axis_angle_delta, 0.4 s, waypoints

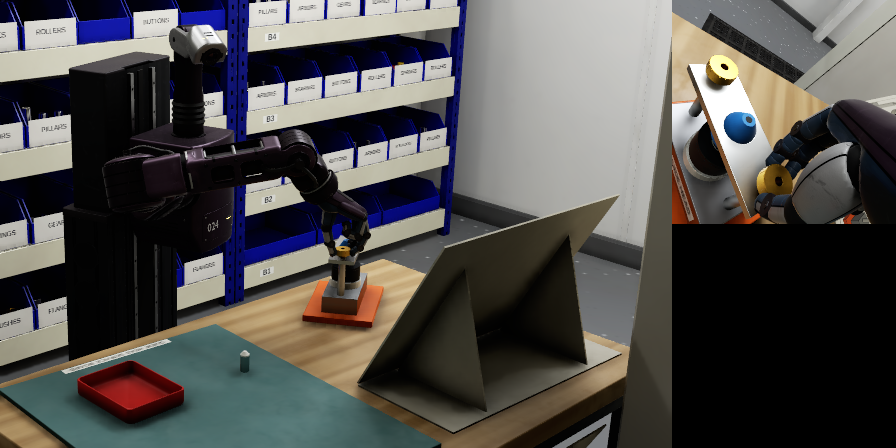R 488 -230 128, 0 0 -100, 68 74 0, 18, tips 14 23 104, 21 54 105, 5 54 105, -8 34 49, -18 33 44. Base. Camera 1175 -1876 759, -37 87 -31, 91 40 4

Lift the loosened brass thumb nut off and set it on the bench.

position: 0.1 0.2 0.2; rotation: 0.00 -0.01 1.00 35.0; gripper: 0.4; thumb: 0.0 1.6 -0.5; index: -0.2 -0.9 -0.3; middle: 0.0 -0.7 -0.3; ring: 0.0 0.1 -0.1; little: 0.0 0.1 -0.1
base: 0.0 0.0 0.0
